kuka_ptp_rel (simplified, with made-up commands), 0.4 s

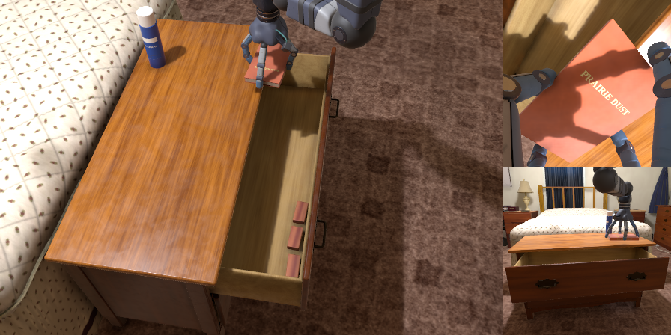R joints 2 -6 101 6 -95 -36, 268 -17 248, 0 1 -100, 88 47 1, 90, tips 0 -55 147, 91 0 145, 0 51 146, -91 0 145. Torso joints 566. Base. Camera -480 729 1158, 46 -40 -80, -70 -71 -5

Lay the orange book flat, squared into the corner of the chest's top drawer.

PTP_REL {A1 14.78, A2 -2.83, A3 2.71, A4 -1.59, A5 0.18, A6 -19.35}
GRIP(75.4)
